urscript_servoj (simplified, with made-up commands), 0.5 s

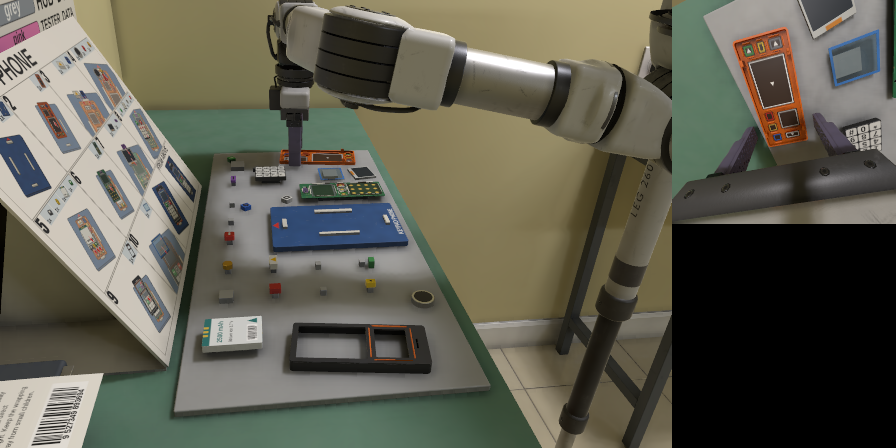R joints 4 100 95 85 80 86 98, 637 -422 24, 1 0 -100, 11 99 0, 78. Torso joints 527. Camera 702 520 381, -13 -87 -47, -99 14 3
servoj([0.0760, 1.7376, 1.6503, 1.4831, 1.4041, 1.5024, 1.7042])
rq_move(74)
set_torso([0.527])

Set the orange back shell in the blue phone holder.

servoj([0.0757, 1.7355, 1.6527, 1.4843, 1.4070, 1.4994, 1.7027])
rq_move(132)
